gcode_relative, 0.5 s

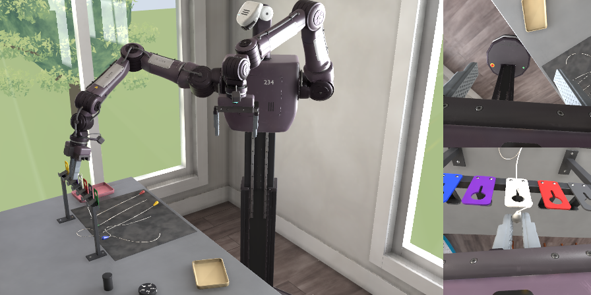R 312 -688 264, 23 -18 -95, 62 78 0, 13. L 439 -67 505, 0 0 -100, 0 -100 0, 110. Camera 1940 54 1049, -92 -10 -37, -11 99 0

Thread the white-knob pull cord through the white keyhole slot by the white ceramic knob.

T1 G91 G1 X13.3 Y1.3 Z18.2 A0.0 B0.0 C0.0 S9.9
